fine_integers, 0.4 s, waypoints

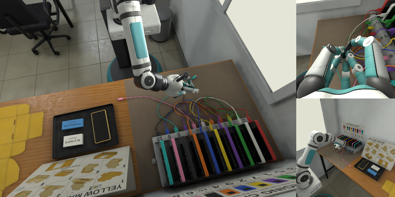R 635 251 944, 5 85 -52, 51 -47 -72, 0, tips 0 -13 146, 36 -12 146, 4 -1 148, -3 7 151, -6 -4 150. Base. Camera 921 6 1599, -39 5 -92, 18 98 -2
63517,25072,94420,-20768,-5321,-3680,12,0,-1257,14569,3556,-1227,14572,405,-90,14818,-331,668,15069,-643,-371,15008,0,0,0

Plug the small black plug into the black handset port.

66688,21102,94383,-19558,-303,-3892,281,0,-503,14162,2597,-805,14256,-699,-1009,14020,681,-935,14030,1033,318,14003,9,1,0
